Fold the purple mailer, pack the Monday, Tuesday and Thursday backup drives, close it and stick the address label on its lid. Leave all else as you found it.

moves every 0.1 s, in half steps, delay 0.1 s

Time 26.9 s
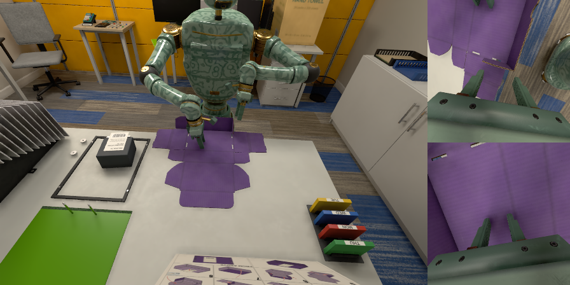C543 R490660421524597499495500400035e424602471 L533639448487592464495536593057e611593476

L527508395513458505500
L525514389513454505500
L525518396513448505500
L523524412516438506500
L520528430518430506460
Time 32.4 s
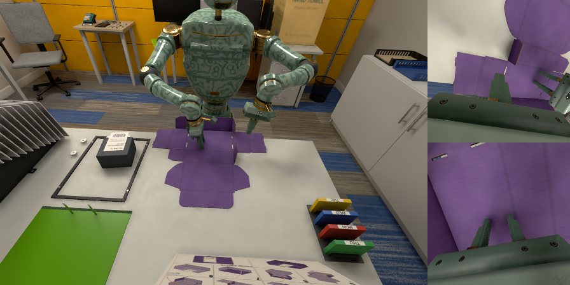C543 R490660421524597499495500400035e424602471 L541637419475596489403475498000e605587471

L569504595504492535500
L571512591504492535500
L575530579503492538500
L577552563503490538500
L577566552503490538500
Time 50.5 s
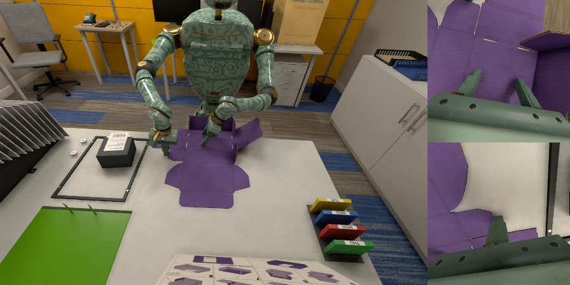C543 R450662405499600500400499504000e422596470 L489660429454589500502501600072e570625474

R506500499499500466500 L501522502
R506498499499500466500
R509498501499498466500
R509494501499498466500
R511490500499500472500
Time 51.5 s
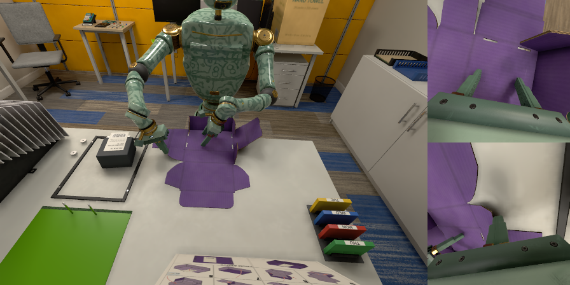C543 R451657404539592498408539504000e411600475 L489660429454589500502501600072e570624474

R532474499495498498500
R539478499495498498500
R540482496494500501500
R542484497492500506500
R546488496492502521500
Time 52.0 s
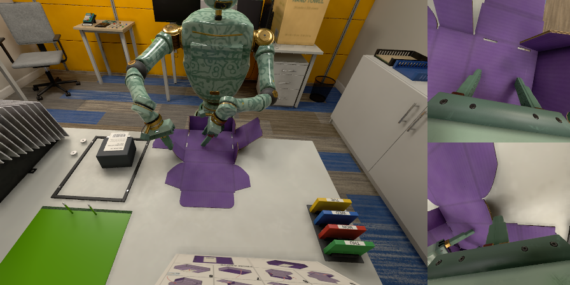C543 R459651404540592494408540501000e410597475 L490660429454589500502501600072e570625474

R549490497493502535500
R554496494495504539500
R557508495496504536500
R552524495498504527500
R546536496500502515500
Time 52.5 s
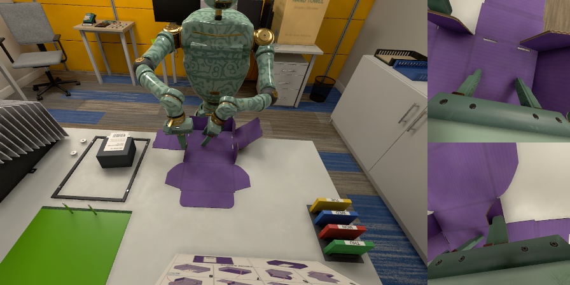C543 R472650404513598488401513502000e422592469 L490660429454589500502501600072e570625474

R533550497
R521550498
R504504498
R487450499
R461422501
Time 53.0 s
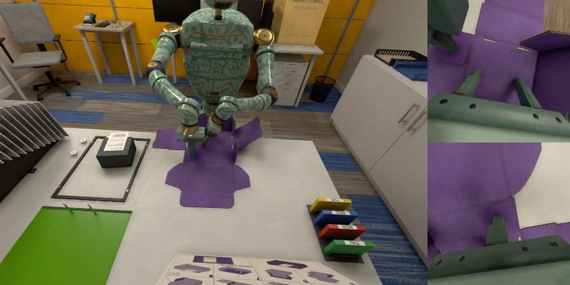C543 R480658404506599488400506503000e433595467 L490660429454589500502501600072e570625474

R442422501502496499500
R439432500505474502500
R452444501507448506540
R476468499506426508540e499482498
R495490498506410508540
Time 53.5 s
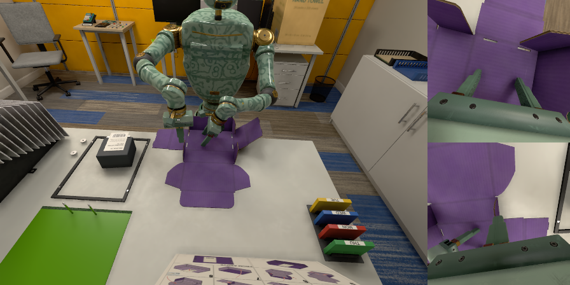C543 R468639404507599490401505484009e422586468 L490660429454589500502501600072e570624474

R506502498506404508521
R507504497504404509500
R505502496504404509500
R505508496504406509528
R505530496503412507500
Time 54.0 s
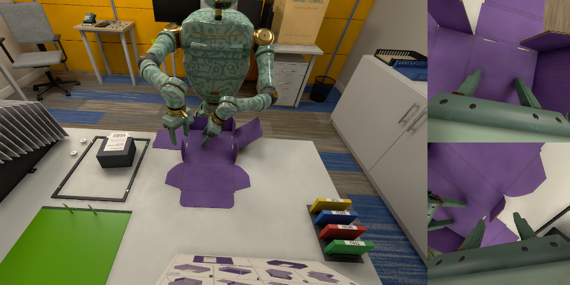C543 R468638404504600498447500415060e428586467 L490660429454589500502501600072e570624474

R503550497502428506500
R502540499502458504500
R502516499501484502500
hold
R499500498
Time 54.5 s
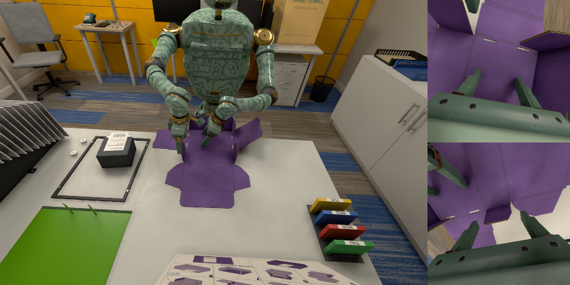C543 R469645403500600500497500400088e434591466 L490660429454589500502501600072e570624474

R499508498
R502544499500500500500
R505578502500498500500
R505562513
R504524524
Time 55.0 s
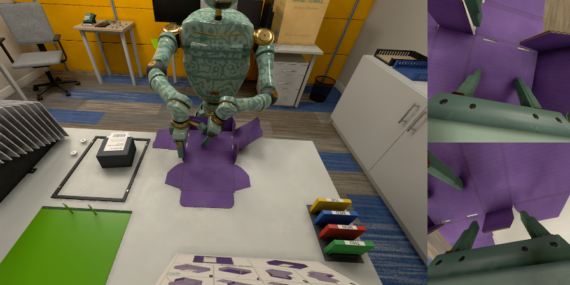C543 R469653404500600500497500400088e435595467 L490660429454589500502501600072e570624474

R499492524
R499480518
R502474519e474484500
R501472523
R500472530506500499500
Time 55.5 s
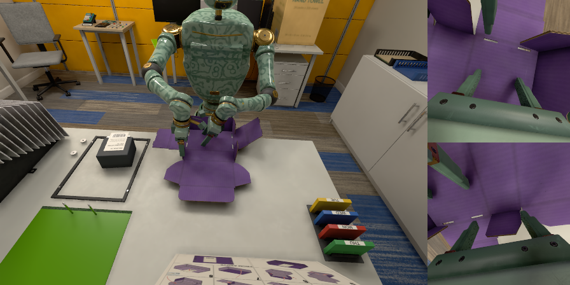C543 R470652408500600499497498400090e428596468 L490660429454589500502501600072e570625474

R500474535508500499500
R501478539511500500500
R502480545515500500505
R501484549519500498500
R500488552522500500512
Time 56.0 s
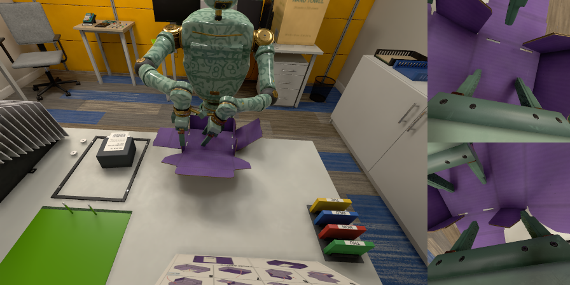C543 R470644417499600502497502400091e421592469 L490660429454589500502501600072e570625474

R501494554523500499500
R502500556521500498506
R502510556513500499500
R500520550504500500497
R500524535497500499500
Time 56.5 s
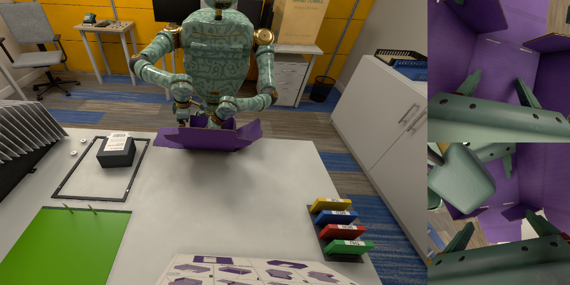C543 R470640430500599513498513401110e416589470 L490660429454589500502501600072e570625474

R500526515491500499500
R501524502
R501522493502500499488
R502526490500500500500
R503528488496500502488
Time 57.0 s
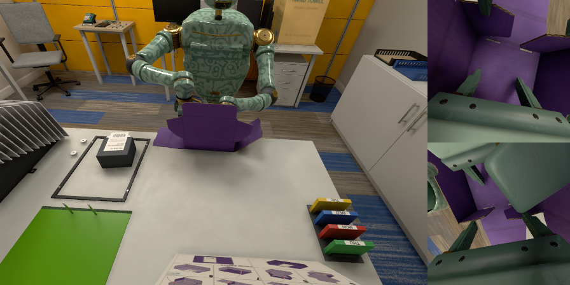C543 R470642434500600505498505400094e411591472 L490660429454589500502501600072e570625474

R504530490494500501500
R504530490490500502488
R505532491498500501500
R506528493504498500491
R505528491506498499500
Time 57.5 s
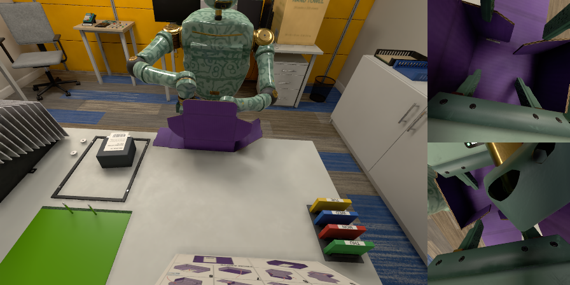C543 R472644431500600497497497400068e412592472 L490660429454589500502501600072e569625474

R504526490506500499494
hold
hold
R496520495497498499500
R496518495491498499500
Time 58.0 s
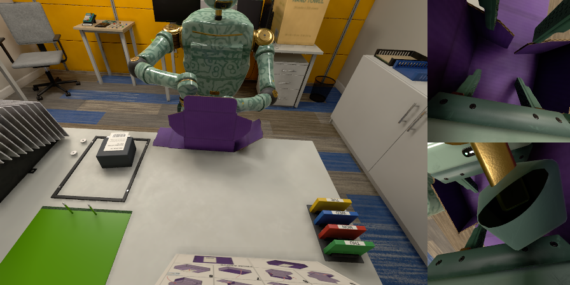C543 R473644431500600498497498400051e414593472 L490660429454589500502501600072e569625474

R497518497494498501500
hold
hold
L519472505502498499460
L537422510502498499460
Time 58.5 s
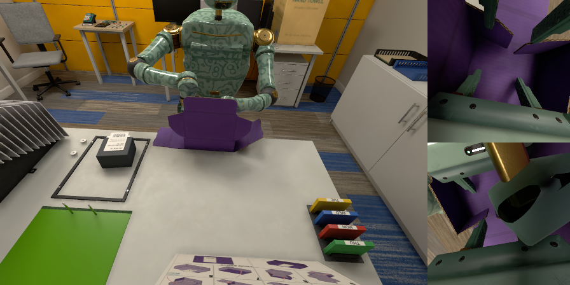C543 R473644430500600492498492400052e412594473 L490660429454589500502501600072e570625474

R497518499503500501500 L546386511502500499460
L553384512504496500500
L572404511514482503500
L596428507526468504470
L614452503535456507500e598470526
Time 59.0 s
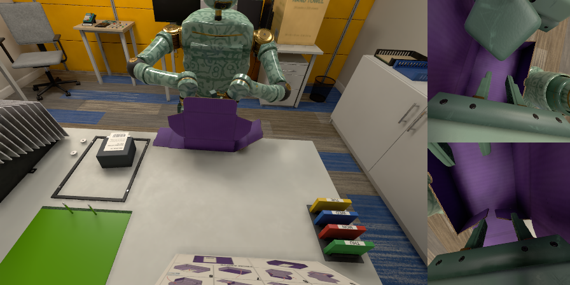C543 R473644430500600491498491400052e412593473 L503636432453588501496497600030e584613470

L622470500541448509500
L626478499543444510500
L625480497546442511500
L621488492546442511500
L616498481545440509500
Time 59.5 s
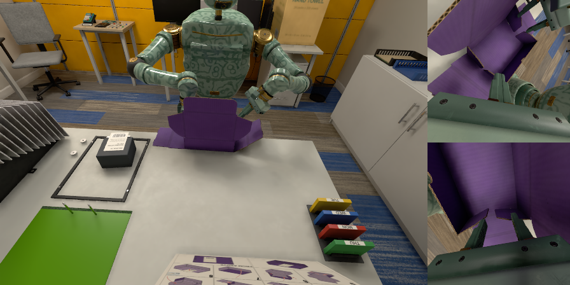C543 R473644430500600491498491400052e412593473 L534627433444583506454463580000e610605480

L601518466543440510500
L586538452543440510500
L579550445543442510500
L572548445541444509500
L545532463527464506500
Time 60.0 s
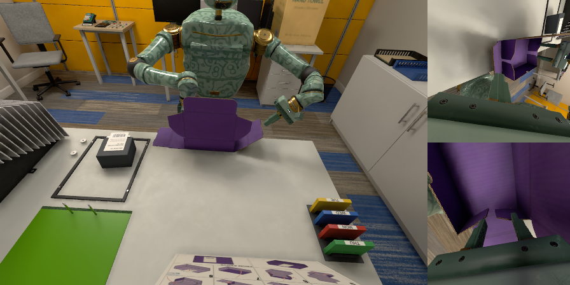C543 R473644430500600491498491400052e412593473 L560632424433574503429434525000e621602490

hold
hold
hold
L476524499
L452550499
